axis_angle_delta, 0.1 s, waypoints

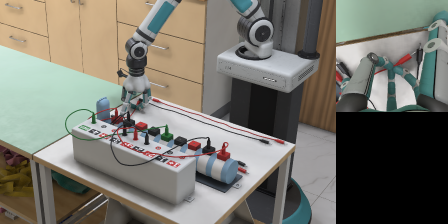R 469 -275 1, 0 -1 -100, -44 90 0, 1, tips 0 -9 133, 111 -36 131, 6 7 134, -6 6 134, -113 -37 129. Base. Camera 1972 957 1006, -72 -52 -46, -59 81 1

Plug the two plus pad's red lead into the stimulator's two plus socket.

position: 0.0 0.0 -0.1; gripper: 0.0; thumb: 0.0 0.4 -0.1; index: 0.2 -0.1 -0.2; middle: -0.6 -0.6 0.0; ring: 0.4 -0.3 0.0; little: 0.0 0.0 0.0
base: 0.0 0.0 0.0
